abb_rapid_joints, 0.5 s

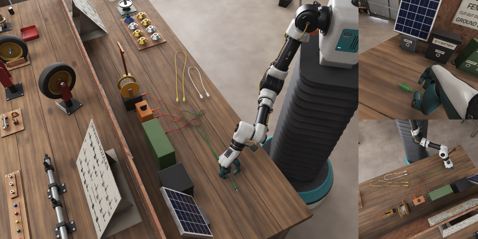R joints 15 15 74 -1 -49 60, 557 -379 36, 31 26 -91, 65 -76 0, 11, tips 17 29 107, 17 65 108, 6 44 74, -10 41 66, -22 39 59. Torso joints 453. Base. Camera 1272 -357 1313, -60 -21 -78, -27 96 -5
MoveAbsJ [14.7,15.2,74.2,-1.3,-48.6,59.9], vmax, fine, tool0;
g_MoveTo 10.6;
Set_thumb [16.9,28.9,106.7];
Set_index [17.4,65.3,107.7];
Set_middle [6.4,43.8,74.3];
Set_ring [-9.9,40.6,65.7];
Set_little [-21.6,38.9,59.1];
Set_torso [453.4];
Set_base [0.0,0.0,0.0];

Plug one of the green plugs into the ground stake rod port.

MoveAbsJ [20.3,10.5,60.7,-9.3,-41.1,64.5], vmax, fine, tool0;
g_MoveTo 10.9;
Set_thumb [17.0,28.8,106.7];
Set_index [17.2,65.4,107.9];
Set_middle [6.4,43.9,74.6];
Set_ring [-9.9,40.6,65.0];
Set_little [-21.4,39.0,59.2];
Set_base [0.0,-0.1,0.0];
